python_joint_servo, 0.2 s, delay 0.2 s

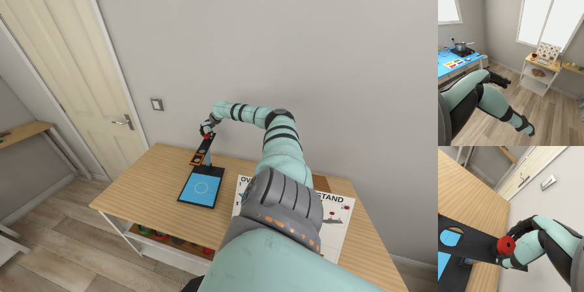R joints 19 90 -28 70 114 -52 3, 436 -639 278, -1 -1 -100, 99 -12 -1, 40, tips 13 13 105, 18 65 105, 4 65 105. L joints 10 144 11 121 -98 56 -57, 432 301 602, 64 -40 -65, -43 -89 13, 81, tips 13 10 103, 18 -89 104, 3 -89 105. Torso joints 430. Base. Head -60 37. Camera 36 -76 727, 40 -69 -60, -87 -50 0
right.servo_j([0.331, 1.566, -0.490, 1.219, 1.989, -0.912, 0.049])
right.gripper.move(0.040)
right.move_thumb(0.013, 0.013, 0.105)
right.move_index(0.018, 0.065, 0.105)
right.move_middle(0.004, 0.065, 0.105)
left.servo_j([0.168, 2.507, 0.188, 2.115, -1.711, 0.975, -0.998])
left.gripper.move(0.081)
left.move_thumb(0.013, 0.010, 0.103)
left.move_index(0.018, -0.089, 0.104)
left.move_middle(0.003, -0.089, 0.105)
torso.move(0.430)
base.move(0.000, 0.000, 0.000)
head.move(-1.049, 0.646)

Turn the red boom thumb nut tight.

right.servo_j([0.368, 1.470, -0.391, 1.047, 2.211, -1.121, -0.360])
right.gripper.move(0.029)
right.move_thumb(0.013, 0.018, 0.105)
right.move_index(0.018, 0.059, 0.105)
right.move_middle(0.004, 0.060, 0.105)
left.servo_j([0.174, 2.504, 0.184, 2.117, -1.712, 0.976, -1.000])
